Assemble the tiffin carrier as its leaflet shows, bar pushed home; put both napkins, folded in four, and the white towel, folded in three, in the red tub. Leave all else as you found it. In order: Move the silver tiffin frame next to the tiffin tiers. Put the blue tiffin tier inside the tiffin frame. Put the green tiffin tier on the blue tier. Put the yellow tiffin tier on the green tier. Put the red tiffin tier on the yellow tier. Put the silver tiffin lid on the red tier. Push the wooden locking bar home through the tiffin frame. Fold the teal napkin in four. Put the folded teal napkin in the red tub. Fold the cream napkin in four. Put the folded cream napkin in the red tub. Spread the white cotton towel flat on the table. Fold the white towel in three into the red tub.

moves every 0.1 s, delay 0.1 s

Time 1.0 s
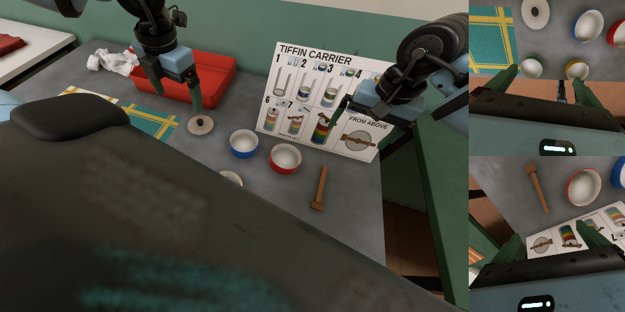C558 R576591321500600500415499552110e609547252 L467579336500600500586500448110e397501313 E531558

hold
E510491
E536470
E569443
E596420
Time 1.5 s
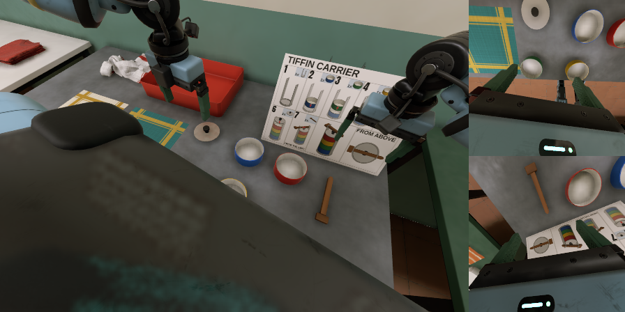C554 R583593314500600500419499558110e610548243 L475580337500600499581500442110e403502320 E536554

E607411
E596419
E567443
hold
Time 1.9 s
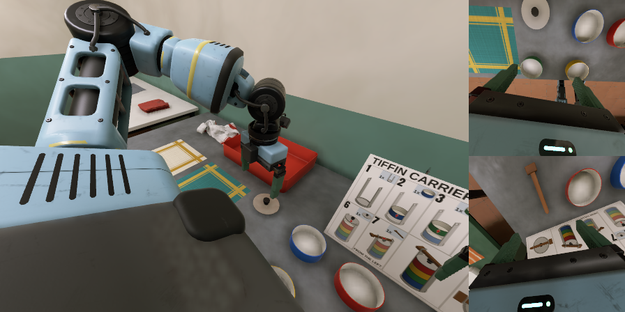C534 R610600270500600500450499587110e605556193 L521587335500600499550500414110e448509349 E560534

hold
hold
hold
hold
hold
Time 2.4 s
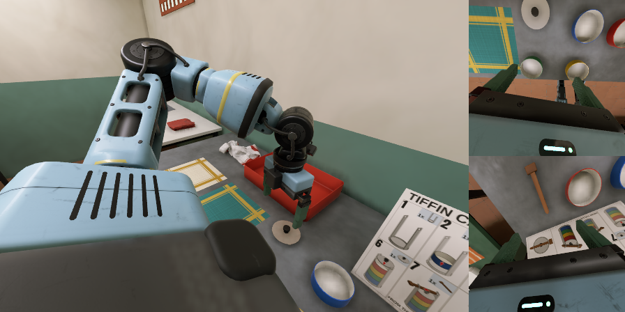C530 R613602260500600501457499590110e602557185 L530589333500600500543500410110e458511353 E565530

hold
E492501
E473504
E445509
E415513
E387517
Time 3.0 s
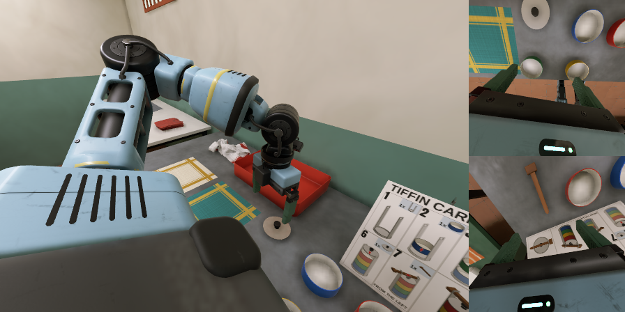C531 R609601271500600500449499586110e605557194 L519588335500600499551500414110e447510348 E559531

E364520
E346523
E336525
E333525
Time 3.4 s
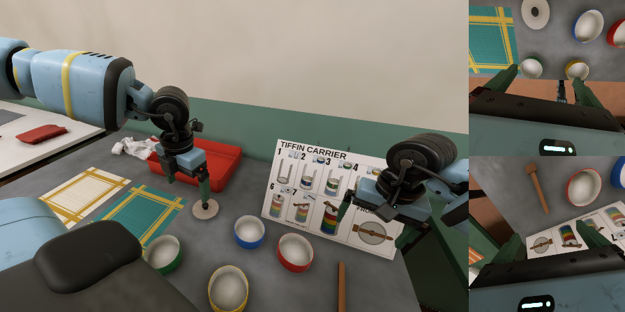C536 R563599327500600500408499539110e605555263 L453586326500600499592500461110e386508293 E523536

E338524
E351522
E370519
E395516
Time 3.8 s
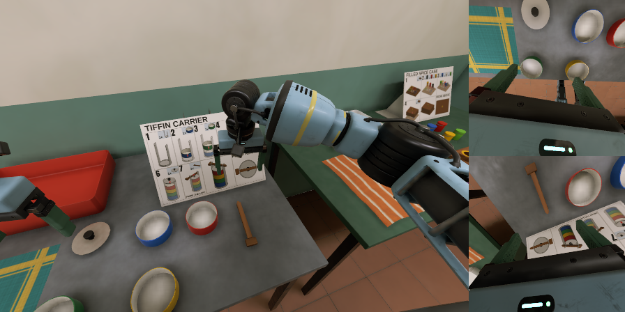C542 R487597345499600500404499472110e560553321 L402584274500600500596500528110e371506207 E484542

E426511
E457507
hold
hold
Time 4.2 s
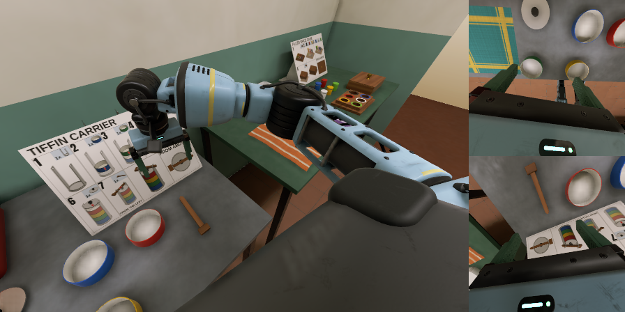C545 R453596335500600500417499444110e529552335 L393583242501600500583500556110e384505169 E466545

hold
hold
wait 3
R501500500
R502500501 B500500502
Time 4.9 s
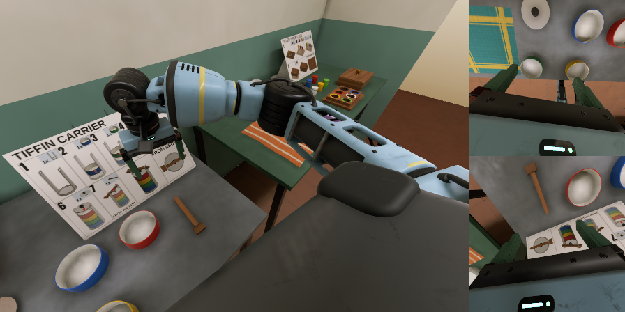C545 R450596334500600500418499442110e526552336 L393583239501600500581500558110e386505166 E465545

R503500501500501500500 B500500503
R504500502 B500500505
R505500502500501500500 B501500506
R506500502500502500500 B501500507
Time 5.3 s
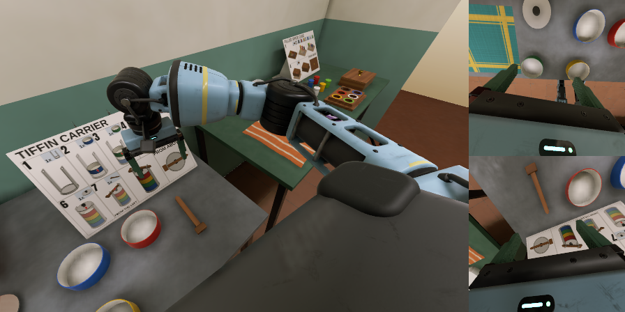C545 R452596335499600500418499443110e528552337 L393583239501600500581500558110e386505166 E465545

R507500503 B501500507
R508500503500501500500 B500500509
R509500504500502500500 B500500510
R510500504500503500500 B501500511
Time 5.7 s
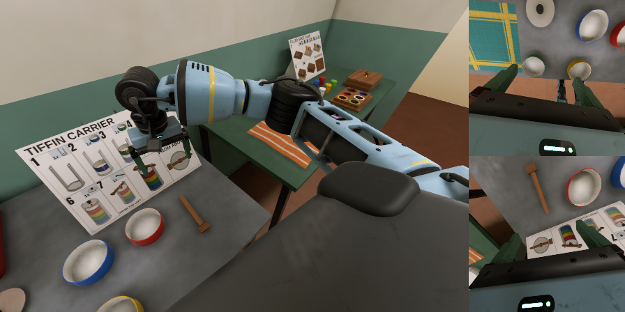C545 R455596336499600500416499446110e531552338 L393583239501600500581500558110e386505166 E465545

R511500504500503500500 B501500512
R512500505500502500500 B501500514
R513500504500502500500 B501499515
R514500504500503500500 B501499515
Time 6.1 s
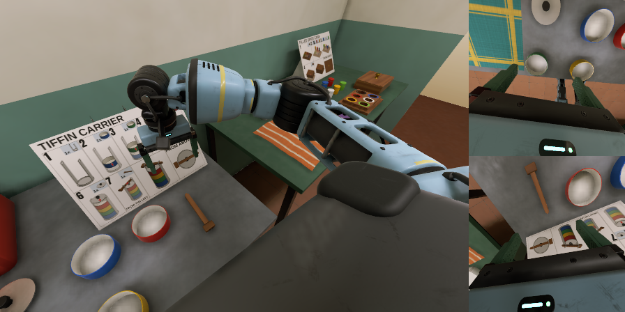C545 R460596338499600500414499448110e536552339 L393583239501600500581500558110e385505166 E465545

R515500505500504500500 B501500516
R516500505500504500500 B501500517
R516500504500503500500 B501500518
R517500505499504500500 B501500519
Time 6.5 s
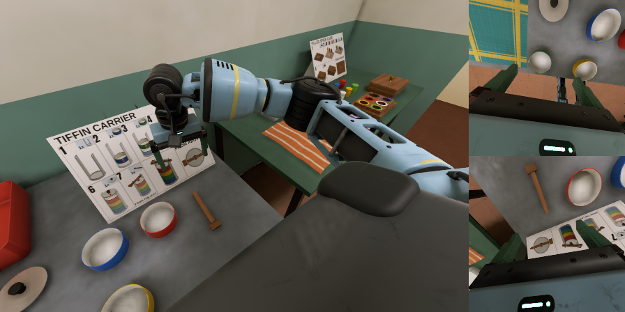C545 R467596340499600500411499453110e544553341 L393583239501600500581500558110e386505166 E465545

R518500505499504500500 B502500520
R519500505500504499500 B502500521
R519500505500504499500 B501500521
R520500504500504500500 B501500522
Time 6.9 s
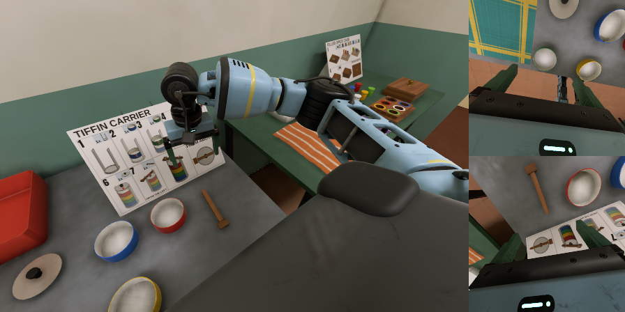C545 R474596342500600500409500458110e550553341 L393583239501600500581500558110e385505167 E465545

R522500503500505500500 B502499522
R522500503500505500500 B502499523
R522501504500504500500 B501500523
R522500504500504500500 B501500524
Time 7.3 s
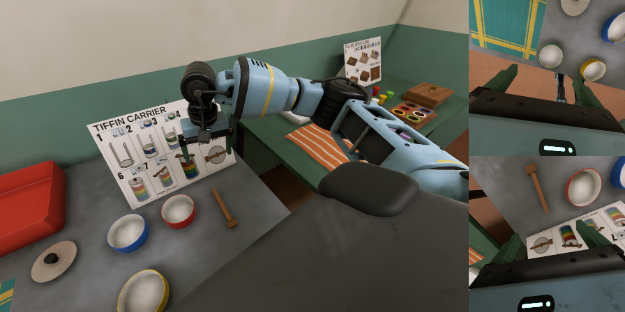C545 R483596344499600500406499465110e559553341 L393583239501600500581500558110e385505167 E465545

R522499502500505500500 B502500524
R523500502500505500500 B502500525
R523501503500505500500 B502500525
R523500502499505500500 B502500525
